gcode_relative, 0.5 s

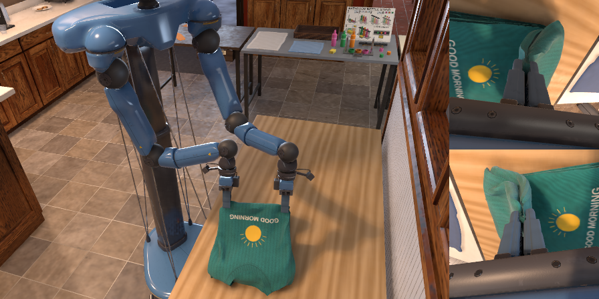R 470 -50 1021, 21 -27 -94, -59 73 -34, 8. L 643 90 1021, 22 -27 -94, 59 -73 34, 8. Base. Camera 1269 -726 2034, -62 53 -58, 67 74 -4

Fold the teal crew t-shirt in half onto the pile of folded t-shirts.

T1 G91 G1 X-8.3 Y11.3 Z-12.1 A0.5 B0.0 C0.0 S6.9
T2 G91 G1 X-8.7 Y11.0 Z-12.0 A0.5 B0.0 C0.1 S7.3
